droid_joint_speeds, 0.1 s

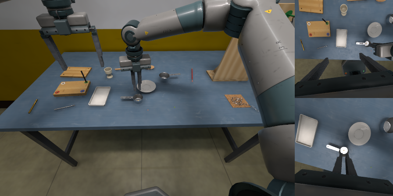R joints 112 19 -112 95 -70 75 -111, 609 -55 101, 0 0 -100, 0 -100 0, 13. L joints 114 31 -91 93 111 -100 64, 600 148 260, 0 0 -100, 0 -100 0, 128. Torso joints 582. Camera 135 -15 509, 69 -14 -72, -19 -98 0

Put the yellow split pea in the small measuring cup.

[0.04, 0.01, 0.05, -0.02, 0.04, 0.07, -0.01, 0.90, 0.00, 0.00, 0.00, 0.00, 0.00, 0.00, 0.00, 0.00, 0.000]
